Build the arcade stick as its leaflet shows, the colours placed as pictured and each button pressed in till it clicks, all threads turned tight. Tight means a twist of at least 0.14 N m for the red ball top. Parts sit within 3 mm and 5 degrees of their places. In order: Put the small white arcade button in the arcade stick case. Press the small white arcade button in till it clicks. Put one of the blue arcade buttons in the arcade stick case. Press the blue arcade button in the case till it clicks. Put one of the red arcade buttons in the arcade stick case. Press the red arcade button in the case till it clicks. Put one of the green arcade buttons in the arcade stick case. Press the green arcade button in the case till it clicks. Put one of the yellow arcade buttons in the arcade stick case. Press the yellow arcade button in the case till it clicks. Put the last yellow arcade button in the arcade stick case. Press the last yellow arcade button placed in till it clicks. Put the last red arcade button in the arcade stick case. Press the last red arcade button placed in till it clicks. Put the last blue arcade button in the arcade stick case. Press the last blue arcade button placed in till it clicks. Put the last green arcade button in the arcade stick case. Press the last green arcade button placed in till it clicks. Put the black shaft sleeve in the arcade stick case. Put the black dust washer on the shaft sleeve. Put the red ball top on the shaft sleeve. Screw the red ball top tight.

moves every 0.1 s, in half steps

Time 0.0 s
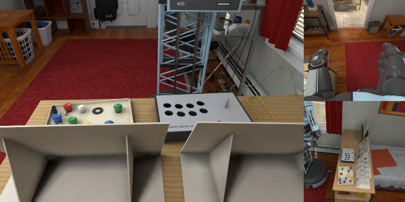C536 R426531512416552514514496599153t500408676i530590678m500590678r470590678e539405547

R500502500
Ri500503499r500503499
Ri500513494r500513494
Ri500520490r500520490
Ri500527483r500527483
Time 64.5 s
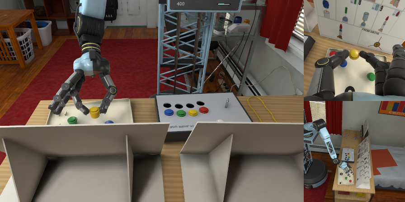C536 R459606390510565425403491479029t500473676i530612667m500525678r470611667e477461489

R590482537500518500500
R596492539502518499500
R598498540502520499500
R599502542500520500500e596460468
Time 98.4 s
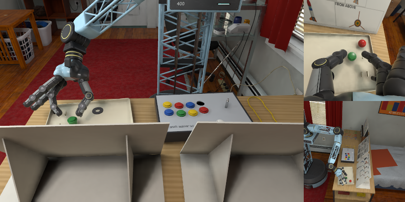C536 R431619401500565424401491492043t500466676i530624657m500532678r470625656e525508445

R506532499
R504538500
R500534500
R500522500
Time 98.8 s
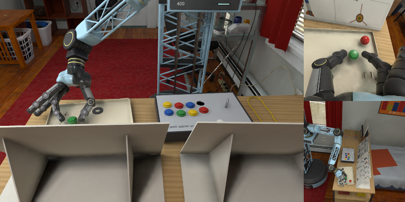C536 R432626401500565424401491492043t500466676i530624657m500532678r470625656e524511444

hold
hold
hold
Rt500502500m500499500
Rt500506500m500495500
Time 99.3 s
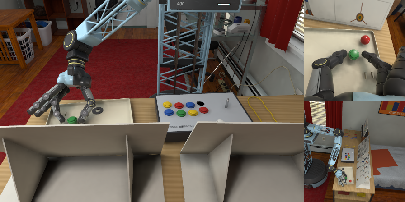C536 R432626401500565424401491492042t500467676i530624657m500532678r470625656e523512444

Rt500509500m500492500
R500502500500502500500t500511500m500490500
Rt500507500m500489500
R501498502500502500500t500501499m500498499r500499501
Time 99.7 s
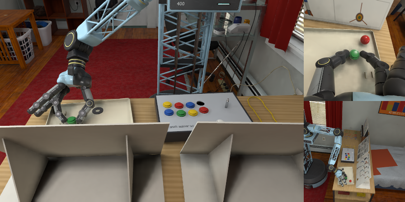C536 R432626401499565424401491493029t500474677i530624657m500526679r470625656e524512444

R500482500t500502499i500495504m500496498r500494505e513480500
R503462501t500502498i500493506r500493506e514468502
R517450503t500505498i500492506m500494498r500492506e528454502
R537450506500502500500t500505499i500492506r500492506e546444502
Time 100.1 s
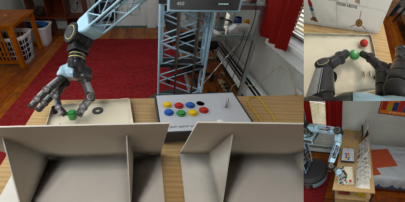C536 R434618401499565424401491494029t500473676i530617663m500526678r470617663e527507444

R567452509500504500500e568438502
R591456512500504500500i500496503r500495504e589430504
R603460513500504500500e598432509
R608466515500506500500e601436514
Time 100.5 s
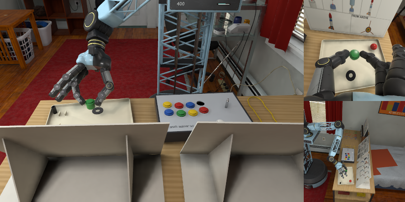C536 R453608404496565424400491498029t500474676i530612667m500526678r470611667e543495445

R610474514501506497500e598442518
R613482515501504497500e600446521
R613490515500504500500e602454525
R614492517500504500500e600456530
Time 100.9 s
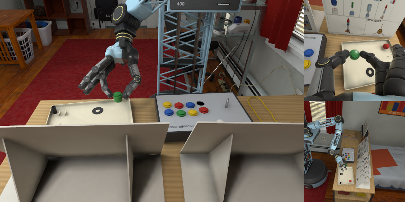C536 R476604408493565424400491502029t500474676i530612667m500526678r470611668e565485449

R614496517t500504499i500499501e597460532
R611498516500504500500e598460538
R613502515e598464543
R615502516501504497500e598468547
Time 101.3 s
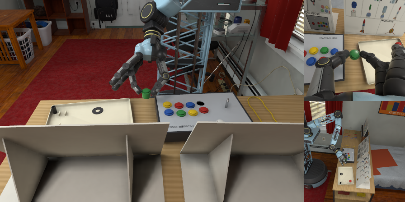C536 R500603411491565425401491504029t500474676i530611668m500526678r470611668e586478456

R614506517e597472550
R611508516500504500500e596472557
R614512517500504500500e596476562
R609514517500504500500e594482562
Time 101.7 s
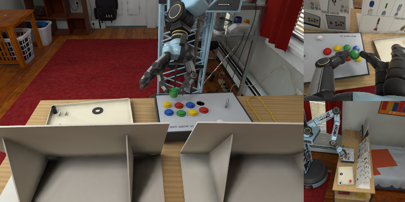C536 R524604415489565425401492507029t500474676i530611668m500526678r470611668e606475466

R582514512e587500553
R554514509500502500500e592534545
R540514504500502500500e610568550
R540514504500502500500e619588559
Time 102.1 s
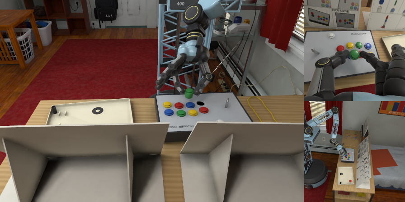C536 R536607417488566426401491509029t500474676i530611668m500526678r470611668e627483476

R542514503500502500500e615592568
R541516506498504501500e605600575
R544522507e603612585
R538520505498502501500e584602579
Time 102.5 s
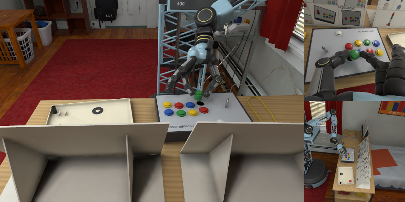C536 R545610418486566426401491511029t500474676i530611668m500526678r470611668e649505491

R522512500e544556547
R504504500
R498504501
hold
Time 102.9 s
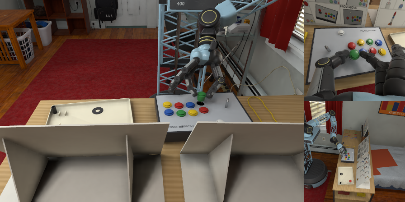C536 R546611418486565426401491511029t500474676i530611668m500526678r470611668e655513497

hold
hold
hold
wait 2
R500504500e505498506
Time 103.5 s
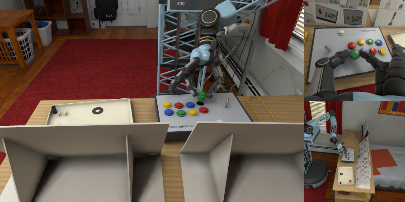C536 R546611418486565426401491511029t500474676i530611668m500526678r470611668e655513497

R502508499e510512511
R502514499e510524511
R499518498e510538511
R498520496e512550514
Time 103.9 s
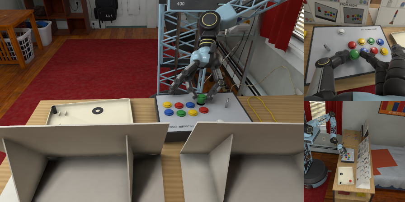C536 R546614418486565426401491511029t500474676i530611668m500526678r470611668e657520499

R498520496e514556515
R498514496e512536514
R499506498
hold
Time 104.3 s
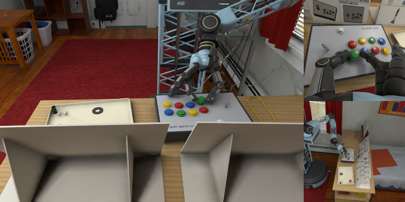C536 R546616417486565426401491511029t500474676i530611668m500526678r470611668e658529501

hold
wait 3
Rt500502499m500497499
R500504500500502500500t500499500m500499500
Rm500501500
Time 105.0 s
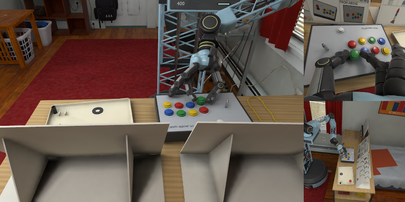C536 R546616417485565426401491512030t500473676i530611668m500527678r470611668e659529501

R500502500500502500500t500499500
Rt500499500m500501500
R500502500500502500500t500498500m500501500
Rt500495500i500501499m500505500r500501499
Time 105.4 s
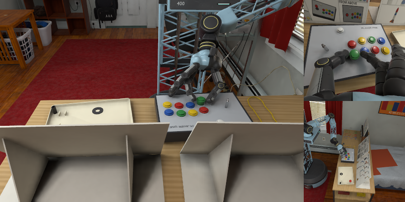C536 R546616417484565426401491513033t500472676i530611668m500528678r470611668e659528502

R500502500500502500500t500494500i500507495m500505500r500507495
Ri500510492m500503500r500510492
Ri500510492r500510492e503500505
Ri500507494r500507494
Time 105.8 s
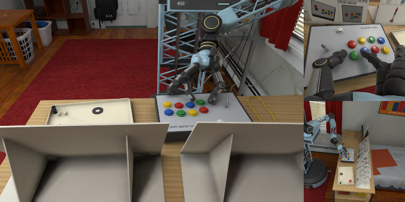C536 R546616417484565426401491514043t500466676i530619661m500532678r470620661e659528502

Ri500505496
R498500501r500503498
R490488503499500503500
R479478506501500506500
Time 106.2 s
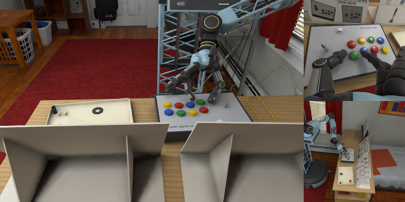C536 R546615417483565426401491514043t500466676i530625657m500532678r470625657e659529502

R462482513502500508500
R452494515502500508500
R462506510
R482514505
